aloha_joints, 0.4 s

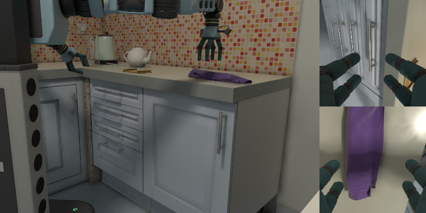R joints 121 97 -111 62 -97 97 3, 304 -706 732, 0 1 -100, -79 62 1, 92, tips 19 -55 131, 19 54 131, -19 54 131, -19 -54 131. L joints 89 25 -110 105 -141 40 65, 522 -56 659, 53 -48 -70, 51 -47 72, 35, tips 19 25 131, 19 -26 131, -19 -26 131, -19 25 131. Torso joints 632. Base. Camera -917 -548 784, 97 5 -22, 5 -100 1
[1.548, 0.442, -1.923, 1.826, -2.455, 0.698, 1.132, 0.31, 0.019, 0.025, 0.131, 0.019, -0.026, 0.131, -0.019, -0.026, 0.131, -0.019, 0.025, 0.131, 2.115, 1.690, -1.942, 1.078, -1.696, 1.693, 0.057, 0.83, 0.019, -0.055, 0.131, 0.019, 0.054, 0.131, -0.019, 0.054, 0.131, -0.019, -0.054, 0.131, 0.632, 0.000, 0.000, 0.000]

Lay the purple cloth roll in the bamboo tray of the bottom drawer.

[1.548, 0.443, -1.923, 1.828, -2.457, 0.699, 1.133, 0.31, 0.019, 0.025, 0.131, 0.019, -0.026, 0.131, -0.019, -0.026, 0.131, -0.019, 0.026, 0.131, 2.053, 1.560, -2.023, 0.867, -1.584, 1.596, 0.053, 0.83, 0.019, -0.055, 0.131, 0.019, 0.054, 0.131, -0.019, 0.055, 0.131, -0.019, -0.055, 0.131, 0.632, 0.000, 0.000, 0.000]
